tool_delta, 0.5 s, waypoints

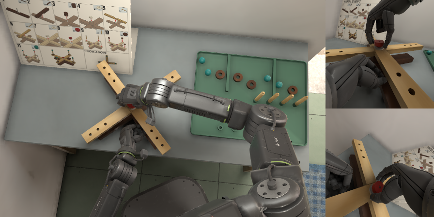R -108 1033 277, -1 100 0, -96 -1 27, 36, tips 13 15 105, 20 63 106, 5 64 106, -8 35 50, -18 35 44. L -73 1096 204, 57 71 41, 58 0 -81, 0, tips 15 -33 104, 14 -44 104, 6 -37 61, -8 -34 55, -18 -33 49. Base. Camera 1130, 0 97 25, 100 0 0

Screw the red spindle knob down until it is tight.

R496499498499503390501t500500500i500500500m500501500r500499505l501498506 L497500503500499500500t497501500i499498501m500500500r500500500l500500500 B500500500
